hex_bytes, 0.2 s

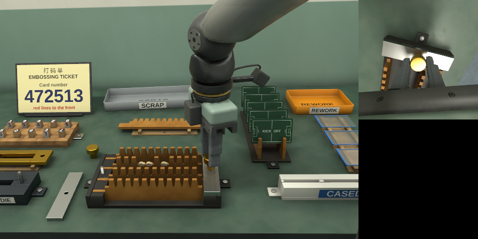R 47 371 558, 0 100 0, 31 0 -95, 25. Camera 1239, -1 47 88, 100 3 0

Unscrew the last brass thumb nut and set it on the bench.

8008008007FF80053AFEE
